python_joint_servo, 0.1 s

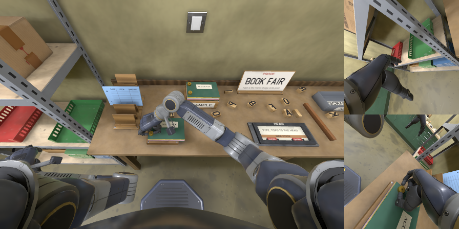R joints 8 41 -61 87 61 -78 -41, 374 104 55, 0 0 -100, -16 99 0, 12, tips 18 29 106, 19 67 108, 6 45 69, -10 42 62, -22 40 56. L joints -14 13 97 122 14 -80 -60, 227 544 85, -7 34 -94, -85 -51 -13, 96, tips 15 12 123, 21 -106 124, 4 -106 125, -13 -107 122, -28 -104 102. Torso joints 598. Base. Head 0 56. Camera 104 1 628, 56 0 -83, 0 -100 0
right.servo_j([0.136, 0.714, -1.070, 1.516, 1.063, -1.355, -0.712])
right.gripper.move(0.012)
right.move_thumb(0.018, 0.029, 0.106)
right.move_index(0.019, 0.067, 0.108)
right.move_middle(0.006, 0.045, 0.069)
right.move_ring(-0.010, 0.042, 0.062)
right.move_little(-0.022, 0.040, 0.056)
left.servo_j([-0.250, 0.221, 1.701, 2.124, 0.241, -1.395, -1.039])
left.gripper.move(0.096)
left.move_thumb(0.015, 0.012, 0.123)
left.move_index(0.021, -0.106, 0.124)
left.move_middle(0.004, -0.106, 0.125)
left.move_ring(-0.013, -0.107, 0.122)
left.move_little(-0.028, -0.104, 0.102)
torso.move(0.598)
base.move(0.000, 0.000, 0.000)
head.move(0.001, 0.977)

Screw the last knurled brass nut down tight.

right.servo_j([0.136, 0.714, -1.070, 1.517, 1.062, -1.354, -0.712])
right.gripper.move(0.009)
right.move_thumb(0.004, 0.031, 0.106)
right.move_index(0.030, 0.063, 0.108)
right.move_middle(0.006, 0.045, 0.068)
right.move_little(-0.022, 0.040, 0.057)
